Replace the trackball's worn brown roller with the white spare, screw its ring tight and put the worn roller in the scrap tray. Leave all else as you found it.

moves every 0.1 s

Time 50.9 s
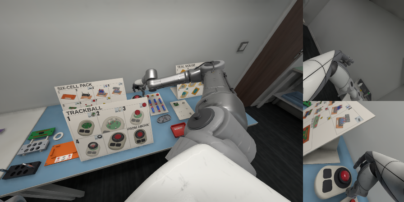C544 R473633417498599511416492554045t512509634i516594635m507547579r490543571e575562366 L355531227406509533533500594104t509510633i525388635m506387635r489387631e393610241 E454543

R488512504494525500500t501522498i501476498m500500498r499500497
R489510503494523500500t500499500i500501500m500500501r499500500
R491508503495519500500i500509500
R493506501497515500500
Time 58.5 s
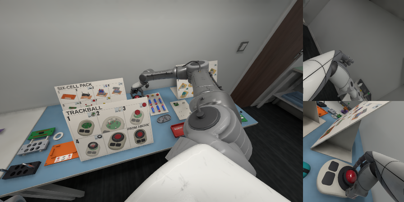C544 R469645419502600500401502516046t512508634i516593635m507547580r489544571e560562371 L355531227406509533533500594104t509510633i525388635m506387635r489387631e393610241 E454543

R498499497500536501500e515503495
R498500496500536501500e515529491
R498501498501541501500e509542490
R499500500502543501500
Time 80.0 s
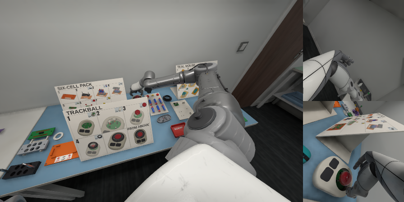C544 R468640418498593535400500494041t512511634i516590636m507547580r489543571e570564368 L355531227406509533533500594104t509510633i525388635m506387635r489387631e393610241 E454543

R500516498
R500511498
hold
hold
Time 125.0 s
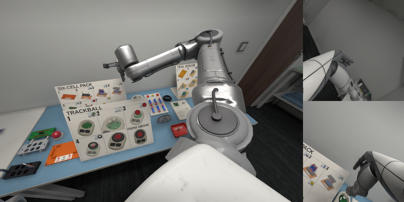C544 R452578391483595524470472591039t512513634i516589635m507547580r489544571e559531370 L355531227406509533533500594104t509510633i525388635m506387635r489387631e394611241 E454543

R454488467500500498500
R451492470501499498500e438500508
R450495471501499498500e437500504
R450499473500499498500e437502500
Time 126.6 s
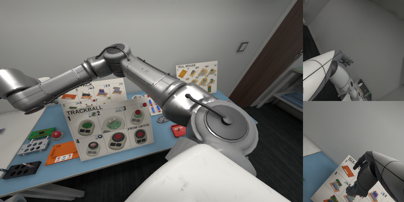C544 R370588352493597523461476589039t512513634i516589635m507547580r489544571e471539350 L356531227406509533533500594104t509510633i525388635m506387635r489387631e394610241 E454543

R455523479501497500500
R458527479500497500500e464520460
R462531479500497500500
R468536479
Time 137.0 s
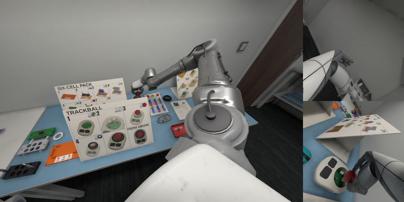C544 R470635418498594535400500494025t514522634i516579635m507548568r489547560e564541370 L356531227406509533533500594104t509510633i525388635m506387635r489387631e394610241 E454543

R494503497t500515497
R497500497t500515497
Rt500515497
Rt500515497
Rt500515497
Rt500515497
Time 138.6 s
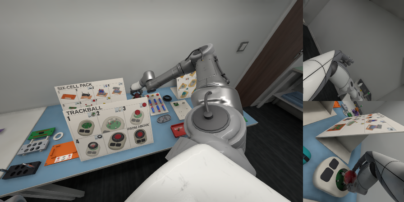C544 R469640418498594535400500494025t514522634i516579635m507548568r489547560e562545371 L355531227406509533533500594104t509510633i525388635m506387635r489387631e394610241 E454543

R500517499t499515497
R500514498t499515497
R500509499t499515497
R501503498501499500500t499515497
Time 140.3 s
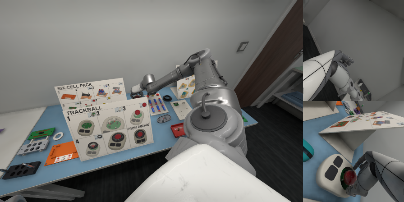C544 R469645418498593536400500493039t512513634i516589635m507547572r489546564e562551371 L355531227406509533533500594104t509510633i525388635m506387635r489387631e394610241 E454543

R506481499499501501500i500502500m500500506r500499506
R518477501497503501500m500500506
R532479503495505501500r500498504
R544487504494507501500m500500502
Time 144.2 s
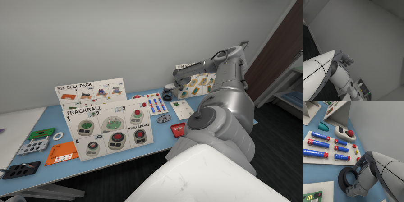C544 R536653426500600500406500533038t512512634i516585635m507547580r489543571e586545360 L355531227406509533533500594104t509510633i525388635m506387635r489387631e393610241 E454543

Rt500503500i501495500
R500499498t501515499i502486498m500500497r500501497
Rt502526496i503476495r500500497
R500495498t502528495i503474494m500500497r500500497
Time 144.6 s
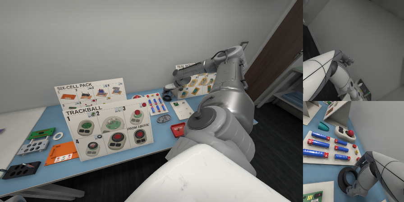C544 R536653426500600500406500533035t512514634i517583635m507547577r489543569e586545360 L355531227406509533533500594104t509510633i525388635m506387635r489387631e393610241 E454543

R500488499t502530494i502471493m500500497r500500497
R500483499t502529494m500500497r500500497
R500483499t502529494m500500497r500500497
R500488498t502529495m500500497r500501497
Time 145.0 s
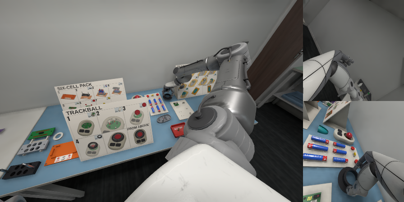C544 R536647426500600500406500533035t513514634i516583635m507547573r489544565e587541359 L355531227406509533533500594104t509510633i525388635m506387635r489387631e393610241 E454543

Rt502529495m500500497r500501497
Rt502529495m500500497r500501497
Rt502529495m500500497
Rt502529495m500501497r500501498
R497495499500498499500t502529494
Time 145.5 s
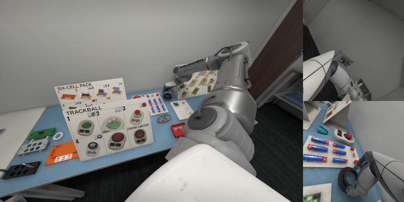C544 R536647426500600500406500533035t513514634i516583635m507548569r489545561e587541358 L355531227406509533533500594104t509510633i525388635m506387635r489387631e393610241 E454543

R492490498500495499500t502529494r500502499
R484484497500491500500t502529494
R475478496500487500500t502529495
R466476495500482500500t502529495
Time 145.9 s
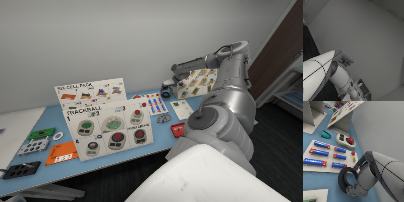C544 R530641426500600500402500522036t513514634i516583635m507548568r489547560e586540359 L355531227406509533533500594104t509510633i525388635m506387635r489387631e393610241 E454543

R458477494500479500500t502529495
R452482493500478500500t501529495
R449489493500478500500t501529495e470513517
R448495493500478500500t501530494e463514519
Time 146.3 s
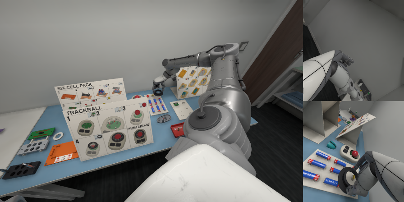C544 R512634424500600500400500492036t512513634i516582635m507548568r489547560e578543364 L355531227406509533533500594104t509510633i525388635m506387635r489387631e393610241 E454543

R448498493500478500500t501530494
R448498493500479500500t501530494
R448498492500479500500t501530495
R450498492500480500500t501530495
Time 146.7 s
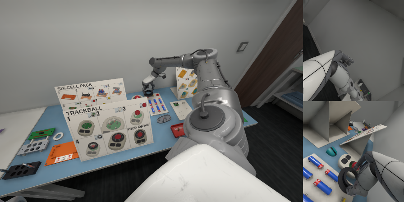C544 R490634421500600500408500462036t513514634i516582635m507548568r489547560e562550371 L355531227406509533533500594104t509510633i525388635m506387635r489387631e394611240 E454543

R452499493500481500500t501530494
R458499494501483500500t501530494
R465498494501486500500t501530494
R476500495500490500500t501530494e465507503
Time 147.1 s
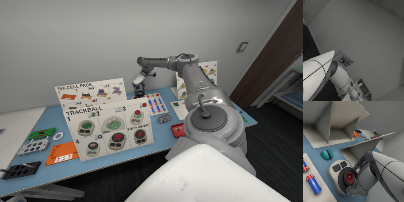C544 R473634419500600500420500440036t513514634i516582635m507548568r489547560e545556374 L356531227406509533533500594104t509510633i525388635m506387635r489387631e394611240 E454543

R484502496500493500500t501530494
R492503498501495500500t501529494
R497501498t501529494
Rt500529494
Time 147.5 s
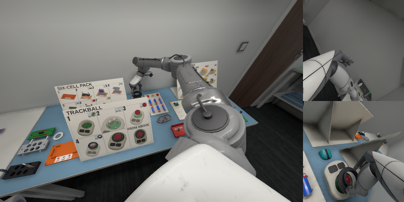C544 R469635419500600501425500434036t513514634i516582635m507548568r489547560e538557375 L356531227406509533533500594104t509510633i525388635m506387635r489387631e394610241 E454543

Rt500529495
R500499498t500529495
R500502498t500529495
R500508498t500529494
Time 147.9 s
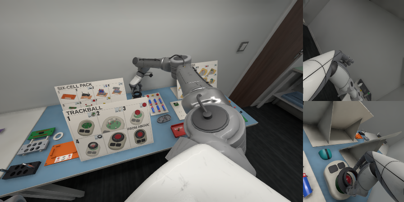C544 R469636419500600501425501434036t512513634i516582635m507548568r489547560e538557375 L356531227406509533533500594104t509510633i525388635m506387635r489387631e394610241 E454543

R500514498t500530494
R500517498500501500500t500530494
R500516498t500530494
R501513498t500530494
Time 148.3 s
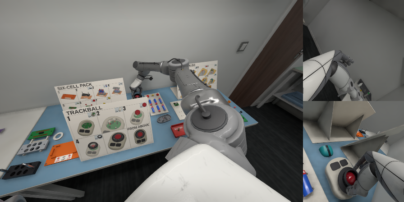C544 R469643418500600500424500435036t513514634i516582635m507548568r489547560e537561374 L356531227406509533533500594104t509510633i525388635m506387635r489387631e394610241 E454543

R500508498500500500500t500529494
R500503498t500529494
Rt500529494
Rt500530495
Rt499530495
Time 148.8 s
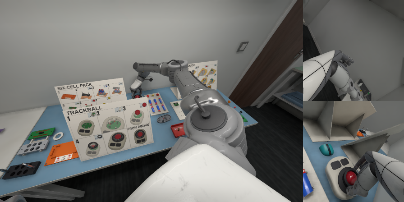C544 R468645418500600500424500435036t512513634i515582635m507548568r489547560e536563374 L356531227406509533533500594104t509510633i525388635m506387635r489387631e394610241 E454543

R501499498500506500500t499530495
R500499499500518500500t499530494
R500500499500533499500t499530494i504472493e529484500
R501500499501546499500t499530494
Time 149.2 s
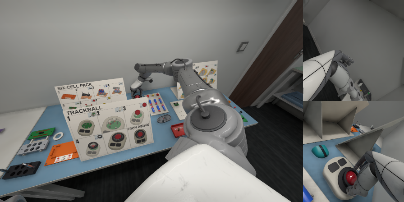C544 R468645419501600500411501455036t512513634i516582635m507548568r489547560e543560374 L356531227406509533533500594104t509510633i525388635m506387635r489387631e394610241 E454543

R501501499501546500500t499530494
R501501498500536501500t499530494
R501501498500526501500t499530494e505479499 Le501503499
R500501498501523500500t499530494
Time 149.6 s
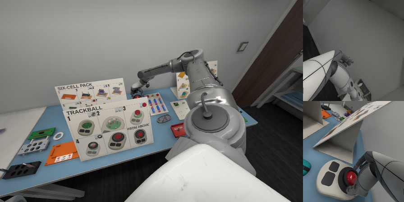C544 R468645419501600499400501506036t512513634i516582635m507548568r489547560e552550374 L356531227406509533533500594104t509510633i525388635m506387635r489387631e394611241 E454543

R500502499501523500500t499530494
R501502498500520500500t499530494e488479501
R501502497500516500500t499529495e504499499
R501502497500514500500t499530494
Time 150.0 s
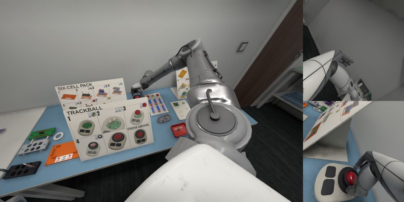C544 R468646419501600500406501534036t512513634i516582635m507548568r489547560e551542374 L356531227406509533533500594104t509510633i525388635m506387635r489387631e394611241 E454543

R501502497500514500500t499530494
R501502497500514500500t499530494
R501501497500514500500t499529494
R501501497500514500500t499529494
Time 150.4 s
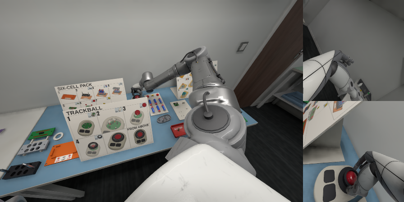C544 R468645419500600499414501551035t513514634i516582635m507548568r489547560e558549372 L356531227406509533533500594104t509510633i525388635m506387635r489387631e394611241 E454543

R500502498500514500500t499529494
R500501498500515500500t499529494
R500501497500521500500t499529494
R500501498500525500500t499529494
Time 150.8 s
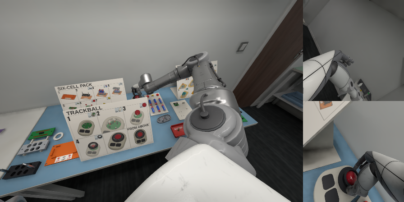C544 R468645419500600499425500566035t513514634i516582635m507548568r489547560e560555372 L355531227406509533533500594104t509510633i525388635m506387635r489387631e394611241 E454543

R500501498500517500500t499529494
R500501497500507500500t499529494
Rt499529494
Rt499529494
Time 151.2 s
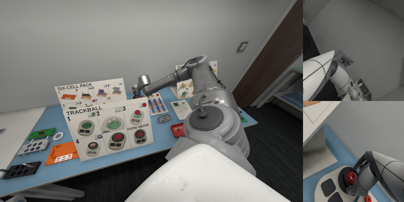C544 R468646419499600500440500580036t513514634i517583635m507548568r489547560e560557371 L355531227406509533533500594104t509510633i525388635m506387635r489387631e394611241 E454543

Rt499521497i503479496
R500500497t500506500i501494500
R500499497t500499500i499500500
Ri499500500
R500499498t500499500i500500499
R500498498t500499500i501500500
R501497498t500497500i501502500
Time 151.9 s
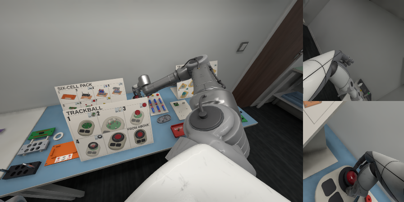C544 R468645419500600499440500580039t512512634i516586635m507548568r489547560e561557371 L355531227406509533533500594104t509510633i525388635m506387635r489387631e394611241 E454543

R501496497t499495500i500507500m500499504r500498504
R501496497500497500500i500509500m500499506r500499505
R501497497500487500500t500498500i500506500m500500506r500499506
R501498498500477500500i500501500m500500507r500499506
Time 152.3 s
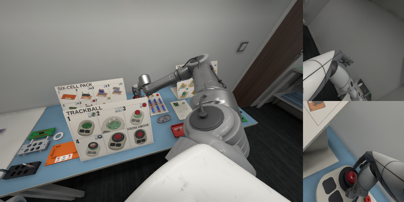C544 R469645418500600499437500578047t512507634i516594635m507547573r489546564e561556371 L356531227406509533533500594104t509510633i525388635m506387635r489387631e394611241 E454543

R501498499500476500500t500501500m500500506
R500498499500480500500r500498504
R500498499500483500500m500500502e488484503 Le500502499
R500498499500483500500
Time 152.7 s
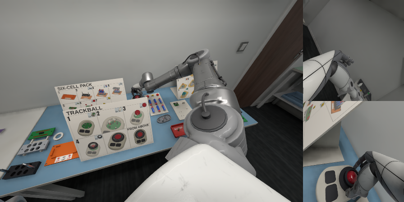C544 R469645418500600499415501552046t512508634i516594635m507547580r489543571e560550372 L355531227406509533533500594104t509510633i525388635m506387635r489387631e393611240 E454543

R500498499500483500500
R501498499500483500500
R502498500501483500500
R500498498501482499500
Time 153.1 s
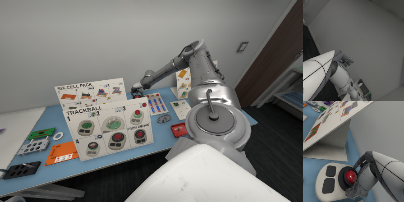C544 R469644419500600500405500530046t512508634i516594635m507547580r489543571e552541373 L356531227406509533533500594104t509510633i525388635m506387635r489387631e393610241 E454543

R499499496500480499500
R500499497499479499500
R501499498499479500500
R500499498499476500500
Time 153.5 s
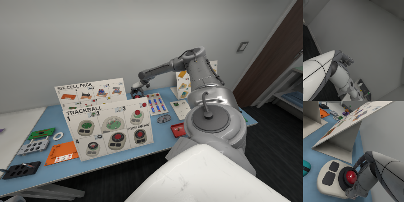C544 R469644419500600500400500502046t512508634i516594635m507547580r489543571e553550373 L356531227406509533533500594104t509510633i525388635m506387635r489387631e393610241 E454543

R499499498500463499500
R499500498500453499500e459532503
R499501497499456500500
R499500497499466500500
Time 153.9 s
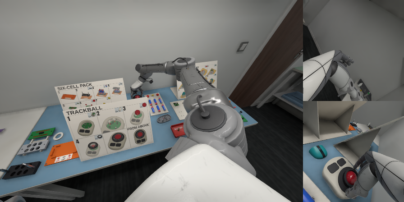C544 R469645419499600501414500448046t512508634i516594635m507547580r489543571e542561374 L355531227406509533533500594104t509510633i525388635m506387635r489387631e393610240 E454543

R501500497499481499500
hold
hold
hold
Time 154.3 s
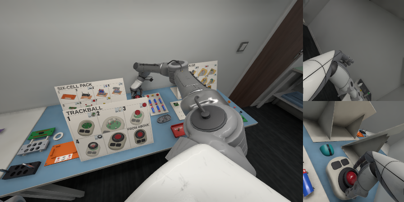C544 R469645418500600500424499435046t512508634i516594635m507547580r489543571e536564374 L356531227406509533533500594104t509510633i525388635m506387635r489387631e393610241 E454543

hold
Rt500499500
Rt501503500i500496500
Rt501504500i500495500
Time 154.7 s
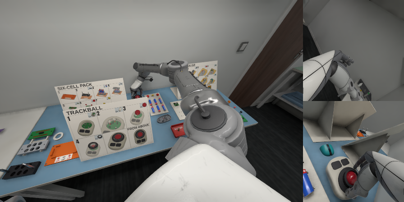C544 R469645418500600499424500435045t512508634i516593635m507547580r489543571e536564374 L356531227406509533533500594104t509510633i525388635m506387635r489387631e394610240 E454543

Ri500495500
Rt501504500i500495500
Ri500495500
Rt500498500i500495500
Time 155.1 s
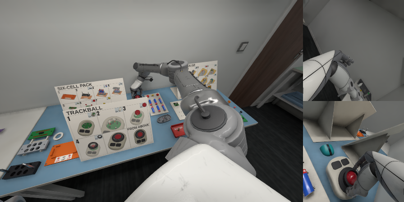C544 R469645418500600499424500435038t512512634i516585635m507547580r489543571e536564374 L356531227406509533533500594104t509510633i525388635m506387635r489387631e393610240 E454543

Rt500499500i500499500
Rt501511500i501489499m500500499r500501499
Rt501523497i502479496m500500496r500500497
Rt502529495i503472493r500500497
R500500498t502528495m500500497r500500497
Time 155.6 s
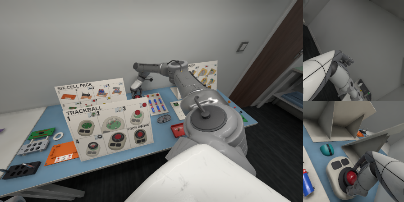C544 R469645418500600499424500435035t513514634i517583635m507547576r489543568e536564374 L356531227406509533533500594104t509510633i525388635m506387635r489387631e394610240 E454543

R500501498t502529495i503471493m500500497r500500497
R500502498500508500500t502529495m500500497r500500497
R500502499500520500500t502529494m500500497r500500497e518492500
R500502499500534500500t502530494m500500497r500501497
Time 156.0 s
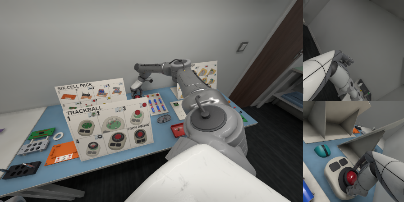C544 R469646419500600500414500450035t513514634i517583635m507547573r489544564e540562374 L356531227406509533533500594104t509510633i525388635m506387635r489387631e394611241 E454543

R500502500501546499500t502529494m500500497r500501497
R501502499500545500500t502529495m500500497
R501502498500535501500t502529495m500501497r500501498e516476499
R500502499500525501500t502529495
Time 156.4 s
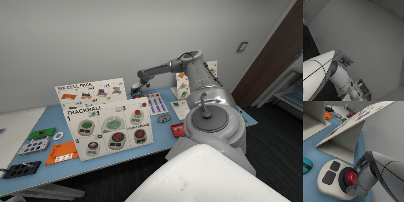C544 R468645419501600499400501503035t513514634i517583635m507548569r489545561e552552374 L355531227406509533533500594104t509510633i525388635m506387635r489387631e393610241 E454543

R500502499501522500500t502529495r500501499
R501502499501522500500t502530494r500502499
R501502499500520500500t502529494e488478501
R501502498500517500500t502529494e501498500
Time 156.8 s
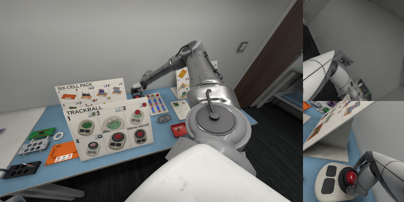C544 R468646419501600499405501531036t513514634i517583635m507548568r489547560e550542374 L355531227406509533533500594104t509510633i525388635m506387635r489387631e394611241 E454543

R501502497500515500500t502529495
R501502497500514501500t502529495
R501502498500514501500t502529495
R501502498500514500500t502529495
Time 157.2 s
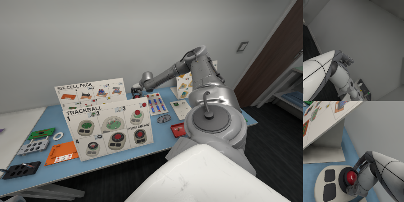C544 R468645419500600499413500549036t513514634i516583635m507548568r489547560e556548373 L356531227406509533533500594104t509510633i525388635m506387635r489387631e393610241 E454543

R501502498500514500500t502529495
R501502498500514500500t502529495
R501502498501516500500t502529495
R501502498500522500500t502529495
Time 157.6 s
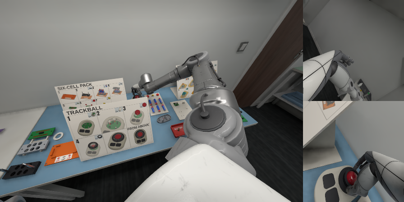C544 R468646419500600500425500567036t513514634i516583635m507548568r489547560e560553372 L355531227406509533533500594104t509510633i525388635m506387635r489387631e393610241 E454543

R501502498500525500500t502529495
R501502498500517500500t501529495
Rt501529495
Rt501529495
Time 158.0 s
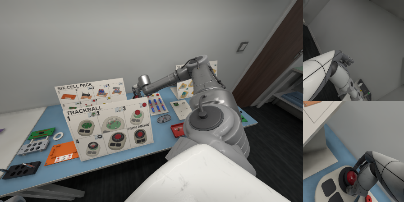C544 R468646419500600500440500580036t513514634i517583635m507548568r489547560e560557371 L356531227406509533533500594104t509510633i525388635m506387635r489387631e393610241 E454543

Rt501529494
R501501498t501519498i502481497
R501500498t500504500i500495500
R501499498t500499500i500501500
hold
R501499498t500499500
R500498498t500499500i500499500
R500497498t499496500i500502500
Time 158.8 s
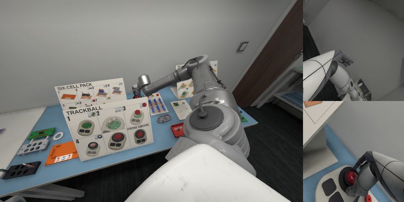C544 R468645419500600499440500580040t512512634i516587635m507548568r489547560e561557371 L356531227406509533533500594104t509510633i525388635m506387635r489387631e393610241 E454543

R501497498t499494500i500508500m500499504r500498504
R501496498500496500500t499496500i500509500m500498508r500497507
R501497498500485500500t500499500i500505500m500498508r500497507
R501498498500477500500m500500507r500499506
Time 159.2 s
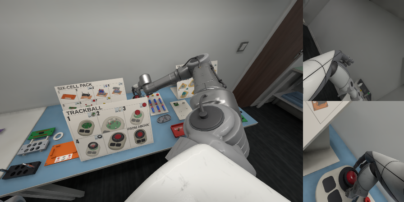C544 R469645419500600499430501571047t512507634i516595635m507546576r489544567e561556371 L356531227406509533533500594104t509510633i525388635m506387635r489387631e393610241 E454543

R501499499500477500500i500499500r500500504
R500498499500480500500m500501503r500500503e491484503
R500498499500483500500
R500498499500484500500
